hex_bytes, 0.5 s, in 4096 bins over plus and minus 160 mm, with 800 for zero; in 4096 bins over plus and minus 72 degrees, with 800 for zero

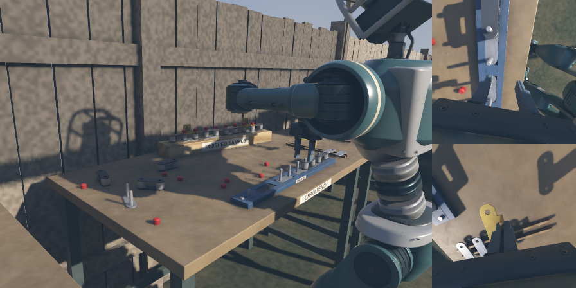R 434 322 1508, 1 100 0, -63 1 78, 4. L 334 321 1099, 1 100 1, 63 0 -78, 46. Base. Camera 417, 1 25 97, 100 -3 0

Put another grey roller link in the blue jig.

8047FE801800800800FFF80080080080080080095F7CD9467DA
